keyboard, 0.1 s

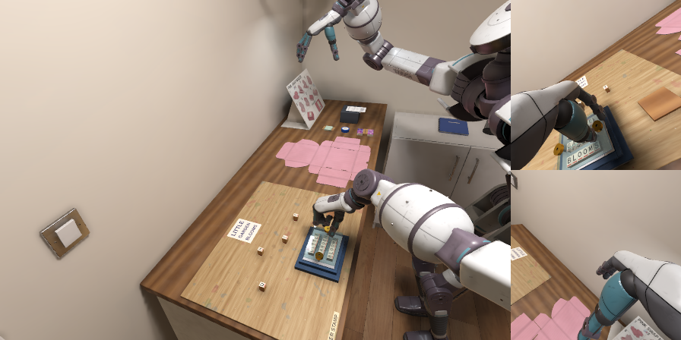R 239 269 1203, 0 100 0, -98 0 18, 119, tips 21 -14 152, 30 130 154, 6 130 155. L 191 707 670, 0 100 0, 91 0 -42, 1, tips 4 -42 154, 41 -73 155, 9 -54 88. Base. Camera 1644, -5 56 83, 100 8 0

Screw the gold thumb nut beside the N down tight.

L> z12 thumb 5 2 0 index -6 -2 0
